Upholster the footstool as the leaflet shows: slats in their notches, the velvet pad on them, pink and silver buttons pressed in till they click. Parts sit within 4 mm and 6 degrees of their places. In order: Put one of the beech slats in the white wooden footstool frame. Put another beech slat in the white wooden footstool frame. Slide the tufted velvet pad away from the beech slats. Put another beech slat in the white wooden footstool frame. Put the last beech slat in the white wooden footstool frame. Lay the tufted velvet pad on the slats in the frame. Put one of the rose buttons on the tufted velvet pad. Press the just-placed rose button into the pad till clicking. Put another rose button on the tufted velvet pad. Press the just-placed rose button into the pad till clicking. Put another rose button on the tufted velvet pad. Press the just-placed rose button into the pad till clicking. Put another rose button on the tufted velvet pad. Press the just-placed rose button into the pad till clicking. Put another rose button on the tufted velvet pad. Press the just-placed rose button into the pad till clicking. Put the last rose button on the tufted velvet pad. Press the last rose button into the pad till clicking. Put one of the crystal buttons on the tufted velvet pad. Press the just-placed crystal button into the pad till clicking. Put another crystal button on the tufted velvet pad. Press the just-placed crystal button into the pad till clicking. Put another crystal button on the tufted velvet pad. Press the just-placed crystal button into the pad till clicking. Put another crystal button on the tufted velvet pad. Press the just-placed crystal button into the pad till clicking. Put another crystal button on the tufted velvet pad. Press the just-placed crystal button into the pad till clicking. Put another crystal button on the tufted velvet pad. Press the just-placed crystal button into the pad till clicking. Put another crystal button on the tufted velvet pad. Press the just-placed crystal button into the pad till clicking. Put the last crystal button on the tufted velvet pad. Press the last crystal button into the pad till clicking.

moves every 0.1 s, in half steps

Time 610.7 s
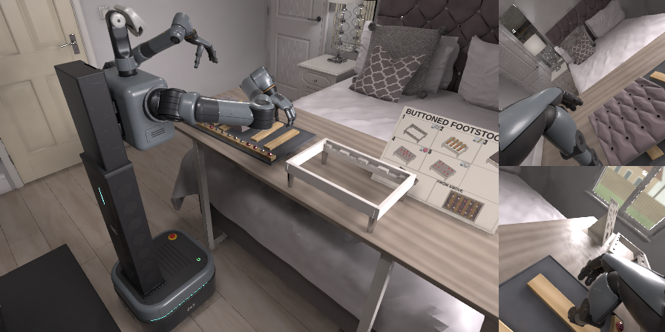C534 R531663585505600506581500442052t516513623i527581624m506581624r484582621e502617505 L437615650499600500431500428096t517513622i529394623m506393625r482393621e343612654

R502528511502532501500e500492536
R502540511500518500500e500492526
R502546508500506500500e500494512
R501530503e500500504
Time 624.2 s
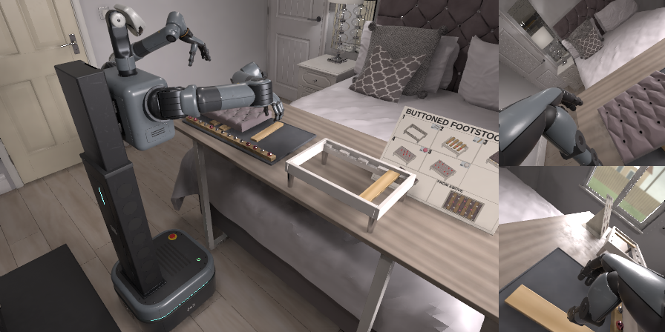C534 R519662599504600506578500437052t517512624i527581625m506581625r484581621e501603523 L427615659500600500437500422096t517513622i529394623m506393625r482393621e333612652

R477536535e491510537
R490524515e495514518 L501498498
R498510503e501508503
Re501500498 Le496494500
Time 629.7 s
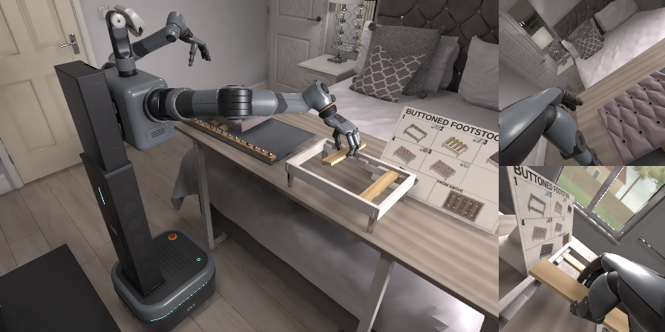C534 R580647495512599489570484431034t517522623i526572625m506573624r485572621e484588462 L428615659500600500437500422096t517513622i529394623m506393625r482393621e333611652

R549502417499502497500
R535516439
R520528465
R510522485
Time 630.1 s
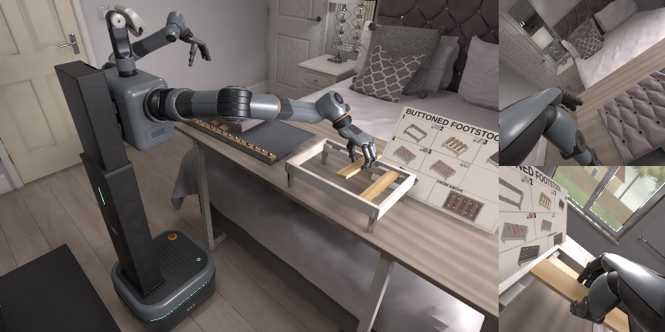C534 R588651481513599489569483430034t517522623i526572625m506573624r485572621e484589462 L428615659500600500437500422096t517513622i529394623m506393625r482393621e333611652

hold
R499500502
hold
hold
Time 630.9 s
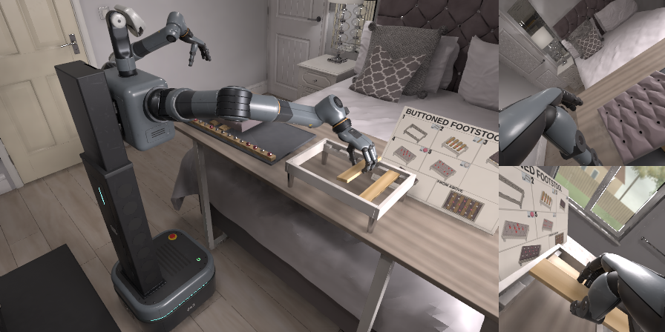C534 R589652481515598490570482431034t517522623i526572625m506573624r485572621e484588461 L428615659500600500437500422096t517513622i529394623m506393625r482393621e333611652

R497510501
R500510500
R500510500
R501510503
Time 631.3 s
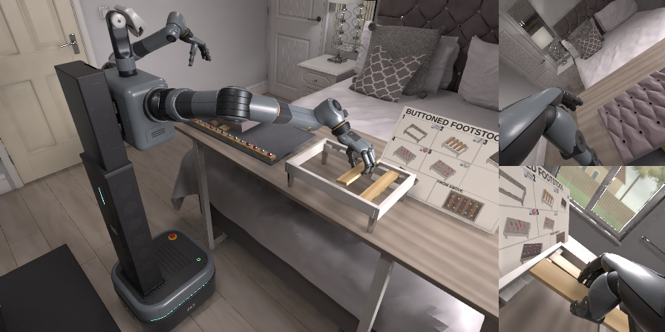C534 R588655481515598490571482432034t517522623i526572625m506573624r485572621e484589461 L428615659500600500437500422096t517513622i529394623m506393625r482393621e333611652

R502510504
R502508504
R503504502
R502504501502498497500
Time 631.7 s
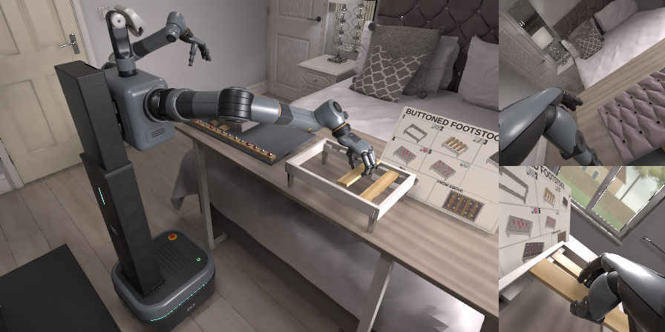C534 R589657482516598491571482432034t517522623i526572625m506573624r485572621e485590462 L428615659500600500437500422096t517513622i529394623m506393625r482393621e333611652

R498506499505498496500
R495506497506500494500
R497508498505500496500
R498510499502500497500
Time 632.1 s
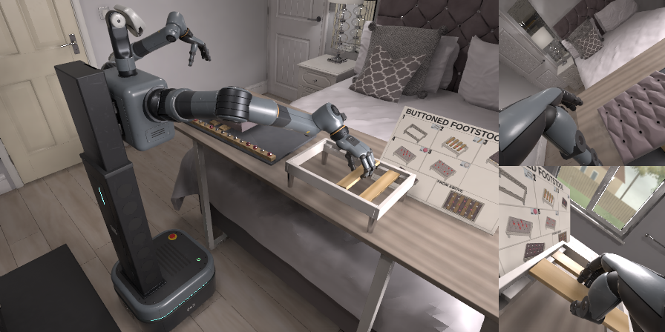C534 R589659482519598494571482432034t517522623i526572625m506573624r485572621e483589461 L428615659500600500437500422096t517513622i529394623m506393625r482393621e333611652

R498510499501500498500
R496508502
R493504503
R494502501503500502500
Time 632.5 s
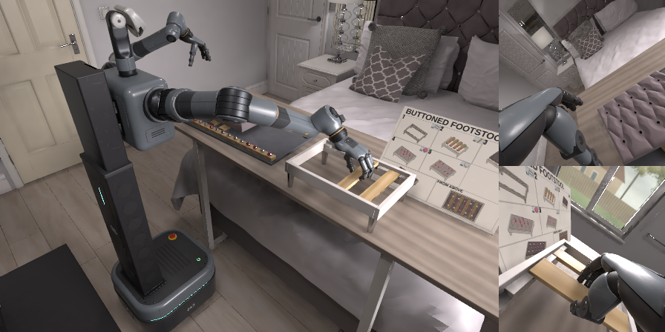C534 R588660482520598495571482432034t517522623i526572625m506573624r485572621e483589460 L428615659500600500437500422096t517513622i529394623m506393625r482393621e333611652

R499502497507500507500
R502504497511500512500
R502504497515500514500
R502502497513500513500
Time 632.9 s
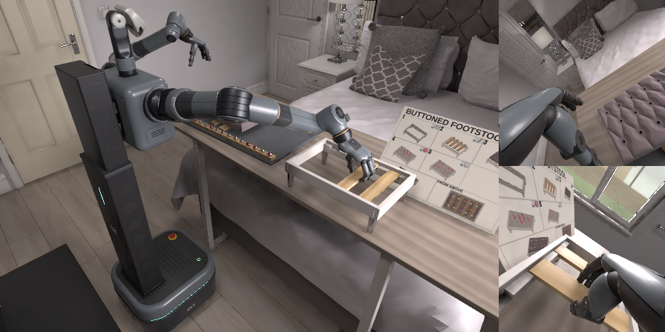C534 R588661482512599503572493431034t517522623i526573625m506573624r485572621e484589461 L428615659500600500437500422096t517513622i529394623m506393625r482393621e333611652

R502502497509500508500
R501504498505500503500
R501504498
hold
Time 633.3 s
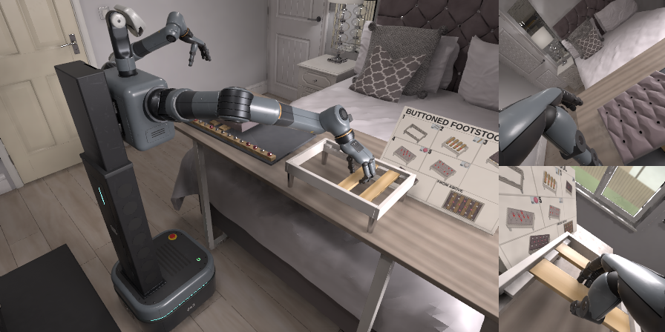C534 R589662482508599507572499430034t517522623i526572625m506573624r485572621e484589462 L428615659500600500437500422096t517513622i529394623m506393625r482393621e333611652

R500502500
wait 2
Rt501518496i499489498m500497500r500497499 L508516505
Rt500502500i500499500m500499500r500499500 L517532514499496502500
Rt500499500i500501500m500501500r500501500 L521536516496484500500
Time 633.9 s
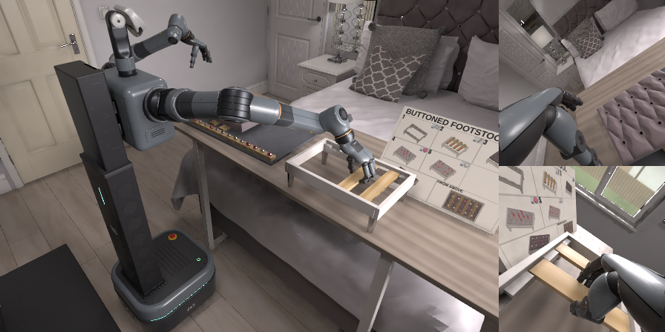C534 R589662482508599507572499430035t517521623i526573625m506573624r485573621e484590462 L429619660499600499438499422096t517513622i529394623m506393625r482393621e334613652

R500498500t500499500i500501500m500502500r500502500 L517530514491474499500
R498478499t500499500i500502500m500502500r500503500 L514528511489468498500
R500456500t500498500i500502500m500503500r500503500 L514526511489466498500e521494504
R500442500t500491500i501507500m500508500r499507500 L511526512488464500500e517484504
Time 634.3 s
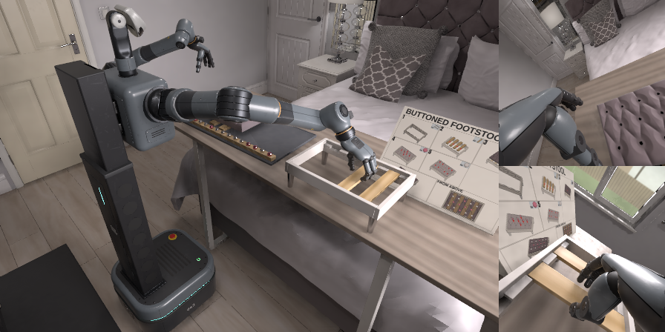C534 R589658481508599507572499430040t517519624i526575625m506576624r485575621e483589461 L433625663501600491457493410096t517513622i529394623m506393625r482393621e339614653

R500442500t500492500m500506500 L508524513488464500500e517478504
R500464500t500495500i500504500m500503500 L511522512489466498500e517478504
L512522510489466498500e517478504
L511520509488466500500e517480504
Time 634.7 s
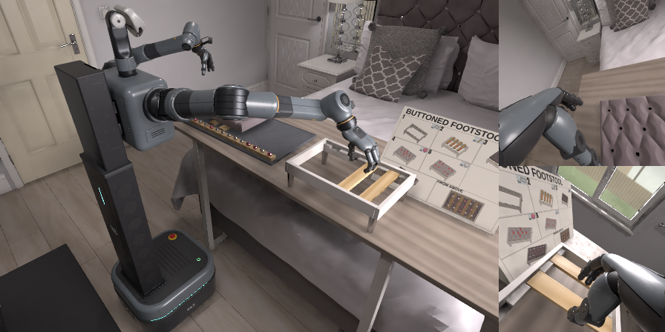C534 R588650481508599507572499430053t517512624i527581625m506581624r484581621e482587460 L436630665505598483483484403096t517513622i529394623m506393625r482393621e342609654

R500500500 L508520510488464500500e515482503
L508520510489464498500e516484501
L509520508489466498500e516482501
L509520508489466498500e516484501
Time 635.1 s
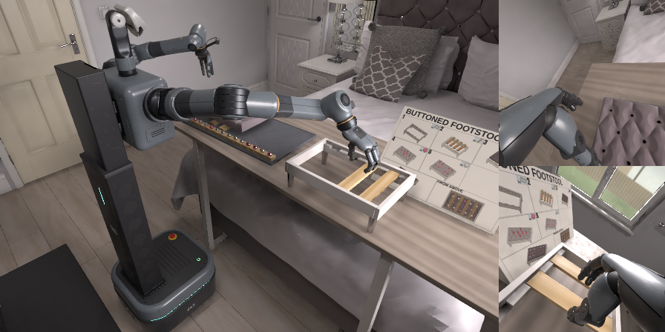C534 R588650482508599507572499430053t517512624i527581625m506581624r484581621e482586460 L438635667511597477510476403096t517513622i529394623m506393625r482393621e346605654

Re500506500 L509522508488466500500e517482499
L508522510488464500500e517480499
L508520510489464498500
L509518508489466498500e519500500
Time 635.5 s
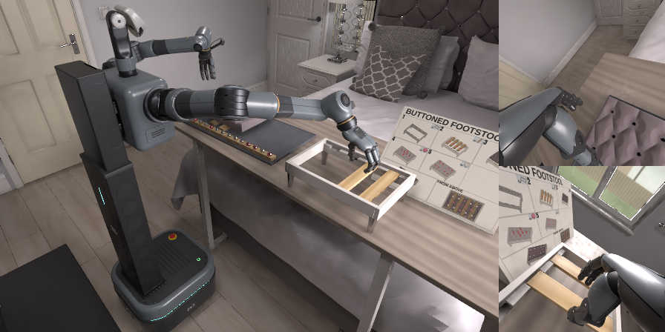C534 R589650481508599507572499430053t517512624i527581625m506581624r484581621e482587460 L441639669519594473535467412096t517513622i529394623m506393625r482393621e350603654

L507522507488466500500e517490499
R500500500 L508522510488464500500e517494499
L508524510489464498500e514506500
L507526507489466498500
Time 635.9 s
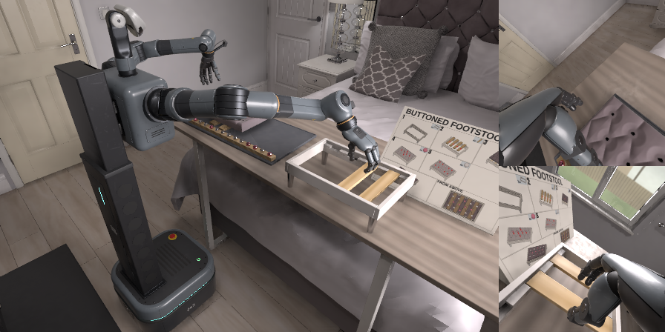C534 R588650481508599507572499430053t517512624i527581625m506581624r484581621e482587460 L443644670528591470557460428096t517513622i529394623m506393625r482393621e354602654

L507528507491470499500
L507538507493482500500
L507546504497494501500
L503532502
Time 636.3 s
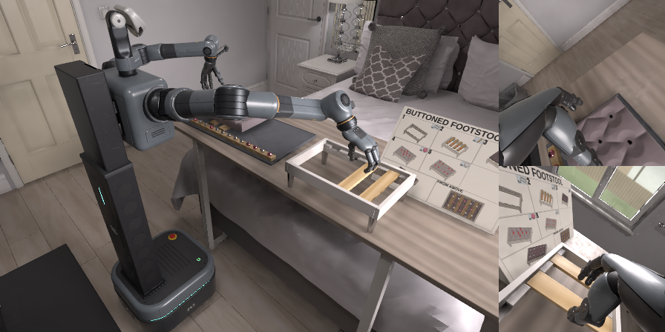C534 R588650481508599507572499430053t517512624i527581625m506581624r484581621e482587460 L445653672532590470566456440096t517513622i529394623m506393625r482393621e357606654

L500512500
hold
hold
hold
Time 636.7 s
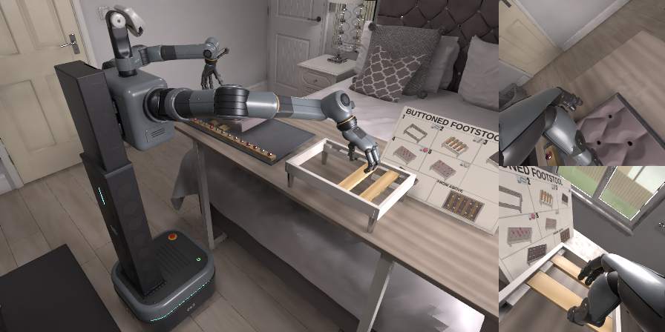C534 R588650481508599507572499430053t517512624i527581625m506581624r484581621e482587460 L445654672532590470566456439096t517513622i529394623m506393625r482393621e357607654

hold
L507512493500502500500
L513524484
L510542485
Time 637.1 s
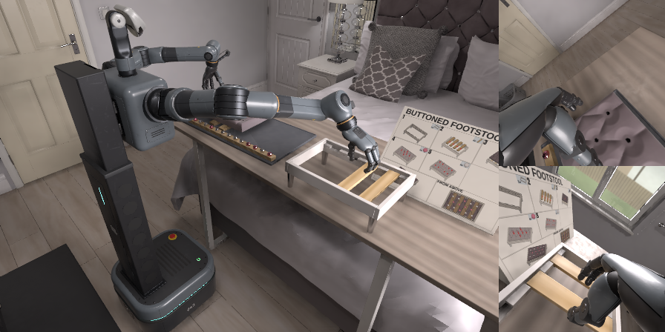C534 R588650481508599507572499430053t517512624i527581625m506581624r484581621e482587460 L446658670532590470566456439096t517513622i529394623m506393625r482393621e358608654

L503552492501502498500
L498550499
L498538499
L508520491
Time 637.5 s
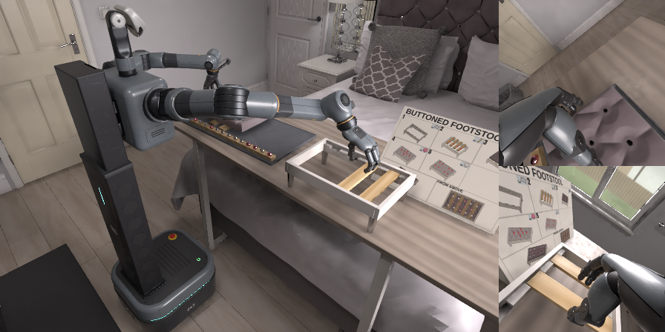C534 R588650482508599507572499430053t517512624i527581625m506581624r484581621e482587460 L447668669532590470565456438096t517513622i529394623m506393625r482393621e358613654

L522506481e518500498
L537498469e534498496
L547498457e545504493
R502502497 L553500451i500502501e549502491
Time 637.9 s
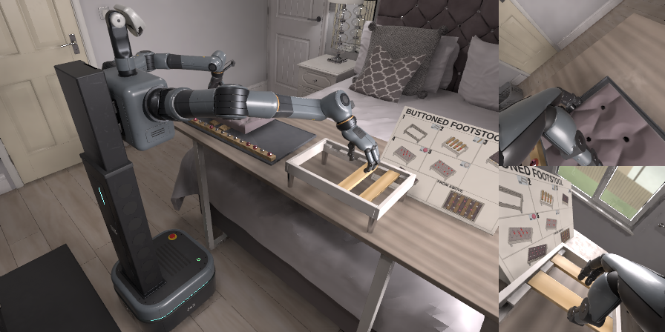C534 R588650482508599507572499430053t517512624i527581625m506581624r484581621e482587460 L454668662532590470566456438096t517513622i529392623m506391624r482392621e364613653

L557498449i500503501m500503501
R499500497 L556498450
L552500453i500503501m500503501
L549498453m500503500
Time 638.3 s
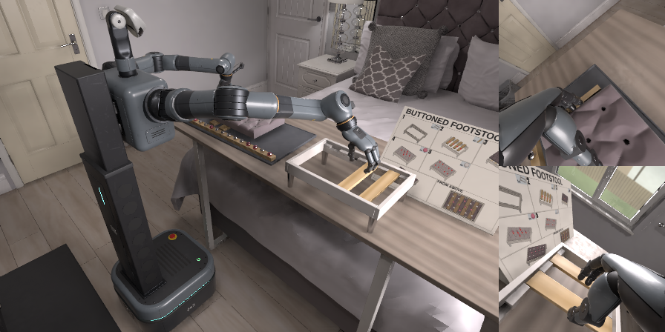C534 R588650481508599507572499430053t517512624i527581625m506581624r484581621e482587460 L466668652532590470565456438096t517513622i529394623m506392625r482393621e375614650

L548498455i500502501
R502500501 L547500457
L547500457
L550500456
